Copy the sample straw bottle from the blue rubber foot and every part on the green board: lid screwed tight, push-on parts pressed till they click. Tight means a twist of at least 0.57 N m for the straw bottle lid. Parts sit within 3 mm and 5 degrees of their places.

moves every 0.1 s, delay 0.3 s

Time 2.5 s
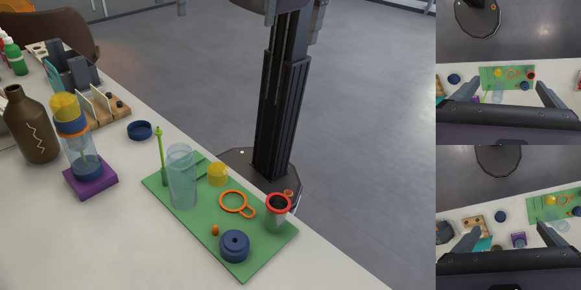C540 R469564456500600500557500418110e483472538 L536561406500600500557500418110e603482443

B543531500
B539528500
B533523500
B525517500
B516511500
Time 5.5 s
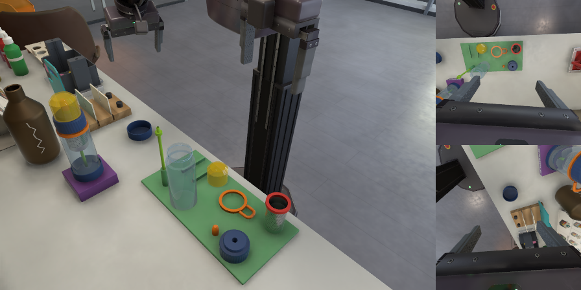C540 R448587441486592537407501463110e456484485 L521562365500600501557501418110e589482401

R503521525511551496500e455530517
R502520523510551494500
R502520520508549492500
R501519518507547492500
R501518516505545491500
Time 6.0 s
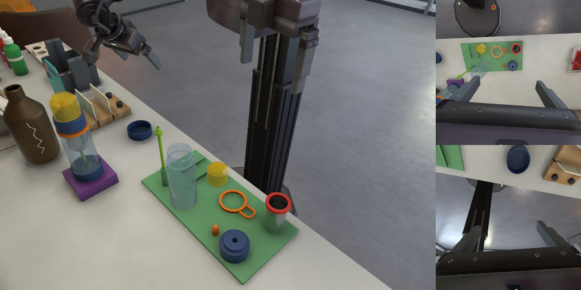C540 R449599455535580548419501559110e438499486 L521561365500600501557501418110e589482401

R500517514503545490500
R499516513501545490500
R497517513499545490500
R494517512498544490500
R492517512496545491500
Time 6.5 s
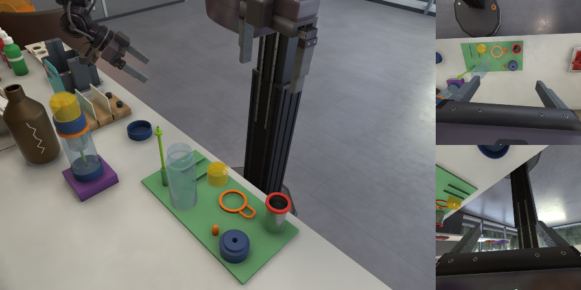C540 R449610463575566503495500600110e413525524 L521561365500600501557501418110e589482401

R491518512494547491500
R489518512492547492500
R487517513491546494500
R487520513491543496500
R488525512491539498500
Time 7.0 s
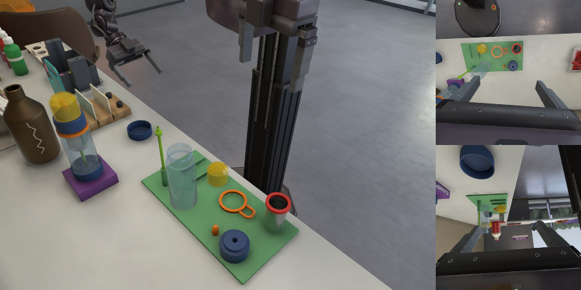C540 R445621470559550437574500568110e426544573 L521561366500600500557500418110e589482401

R488528512492534499500
R491528511494524499500
R497524506497512500500e487520484
R501515502499504501500
R501505500499501501500
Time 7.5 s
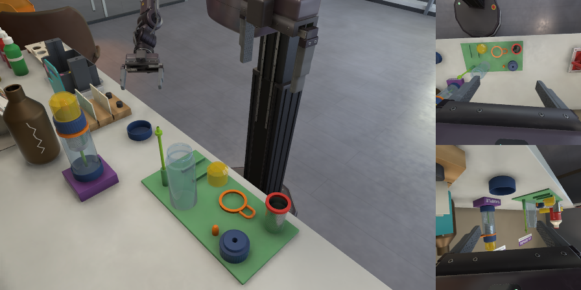C540 R437635477499535406600499499110e438547585 L521561365500600500557500418110e588482401

hold
hold
hold
hold
hold
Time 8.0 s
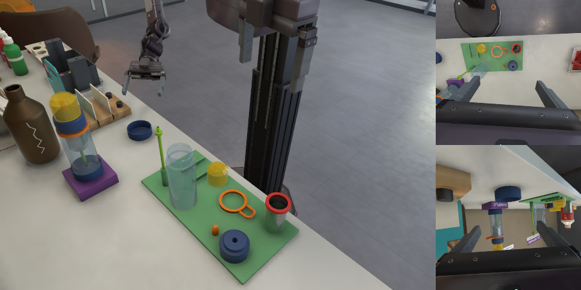C540 R437639478495534406600500495110e435550582 L521561366500600500557500418110e589482401

L501500500
L503501499501499502500
L504502498502498503500
L505504498502497504500
L505506497502496505500
L505507497503496506500
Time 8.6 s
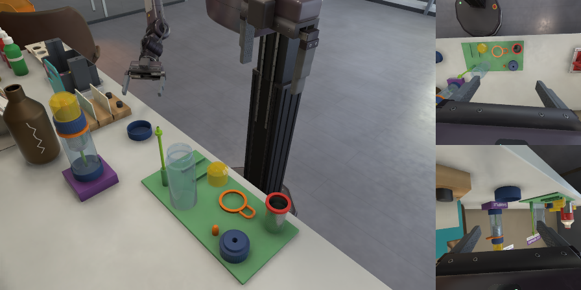C540 R437639478495534406600500495110e435550582 L522562365498600502558502419110e589483400

L504509497504496507500e516520493
L502512498505496508500e517525491
L500515499506497509500e516527490
L498517501507497509500e515530489
L494519503507498509500e513533487
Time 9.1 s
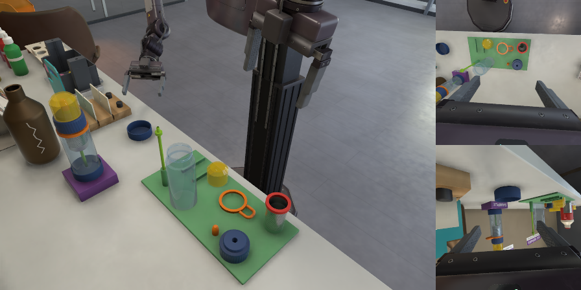C540 R437639478495534406600500495110e435550582 L523566363487599507563514424110e597490398

L490521506507499509500e510535486
L485522509508500509500e506537484
L480522512508502509500e501538482
L475522516508504508500e497537480
L471521519507505507500e489537478
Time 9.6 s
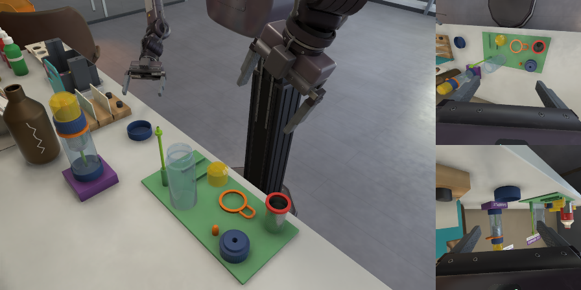C540 R437639478495534406600500495110e435550582 L520577365469593520562535430110e605508392

L468520522506507506500e485535477
L466518526506509505500e478529477
L466515528504511504500e473525476
L467513529502512503500
L468511528500512502500
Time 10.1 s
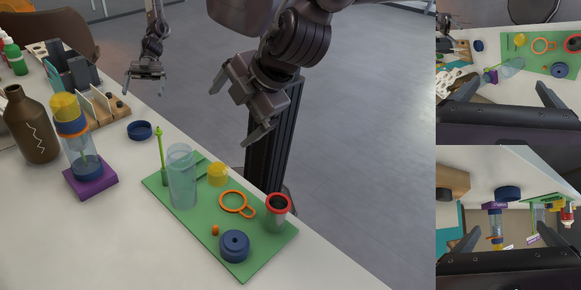C540 R437639478495534406600500495110e435550582 L504589374460584537548553431110e601528381

Re499500500 L472511528498512500500e464508480
L475509526496513499500e463500482
L478508523494514498500e460493484
L483509519493513497500e461489488
L488508513491512496500e465485489
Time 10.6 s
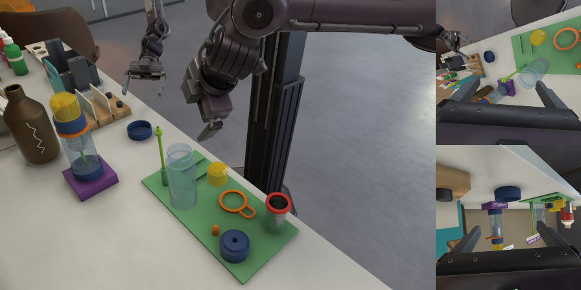C540 R437639478495534406600500495110e436550582 L486596390468583546530555422110e585538369

L492507508489511496500e467480493
L495506502488509496500e470479496
L497505497488508496500e472477499
L499504493487507496500e474474502
L500502489487506496500e477474504
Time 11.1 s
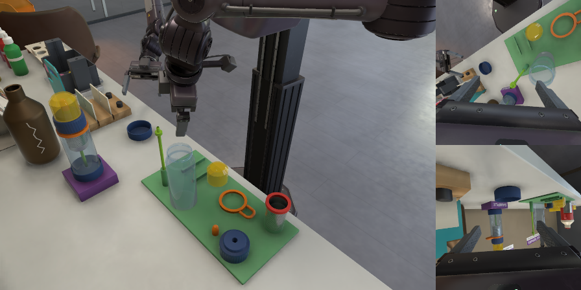C540 R437639478495534406600500495110e436550582 L478601397484591537513539409110e564531363

L501501486488505496500e480476505
L503499485489504496500e484479505
L503498485490503497500e486480506
L503498486491502497500e488482506
L503497488492502498500e490486506
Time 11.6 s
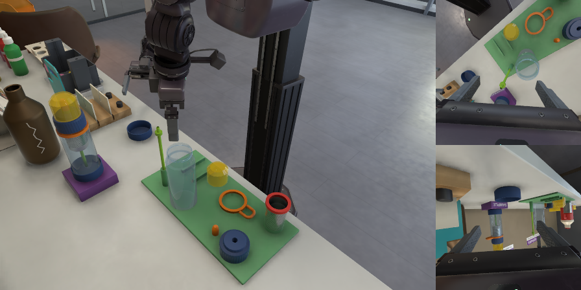C540 R437639478495534406600500495110e436550582 L477603391495599516504516401110e552517364

L503497490494501498500e494489504
L503498493496500499500e495493503
L502498496
L502499499499500500500
hold
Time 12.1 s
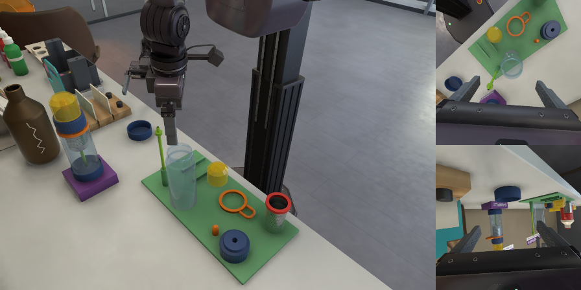C540 R437639478495534406600500495110e436550582 L478602384500600501501501400110e547509367

hold
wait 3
L502499501
hold
hold
L501501500500500500479
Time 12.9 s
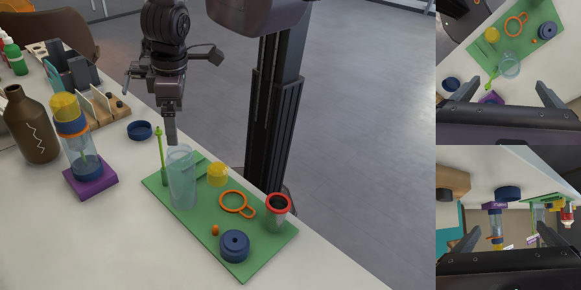C540 R437639478495534406600500495110e436550582 L478601384500600500501500400110e547508367

L502507499
L502515499
L503525498
L503533497e494521493
L503535497
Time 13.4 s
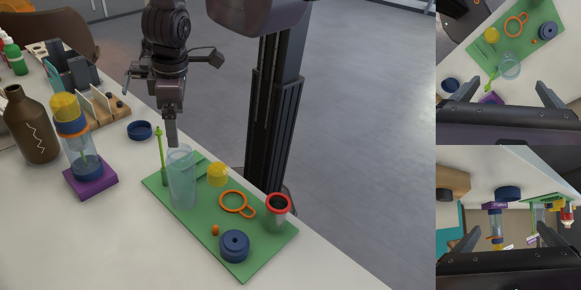C540 R437639478495534406600500495110e436550582 L479604384500600500501500400110e547508367

L502533498e494523494
L501532500e493523495
L501532501e493521496
L501531500e493523497
L501530500e492522498
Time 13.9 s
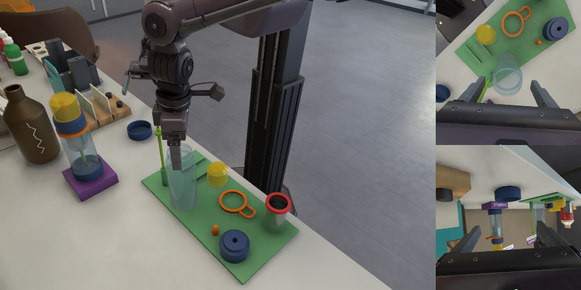C540 R437639478495534406600500495110e436550582 L479624382500600500501500400089e543521364

L501524500e494516499
L501516500e498513499
L502508501
R501499500
hold
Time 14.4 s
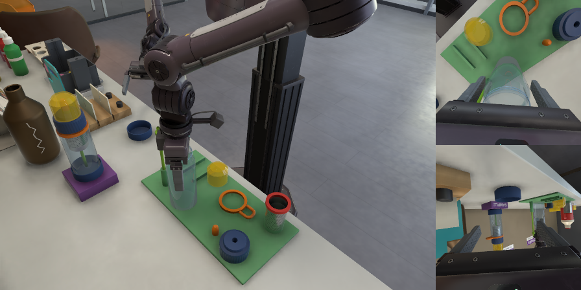C540 R437639478495534406600500495110e436550582 L479638382500600500501500400089e540530363

hold
hold
hold
L501499500500500500470
hold
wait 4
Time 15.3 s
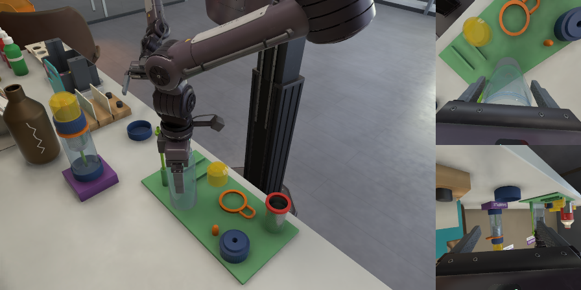C540 R437639478495534406600500495110e436550582 L479639382500600500501500400089e540532363

hold
hold
L501493500
L501482500
L501466501
L501450501
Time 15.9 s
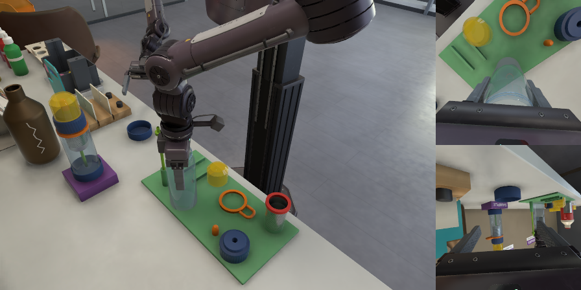C540 R437639478495534406600500495110e436550582 L479638382500600500501500400069e540532363

L501440501e510475503
L501437501e508466506
L501436501e507460510
L501436501e507455514
L496439508500502500500e500453519
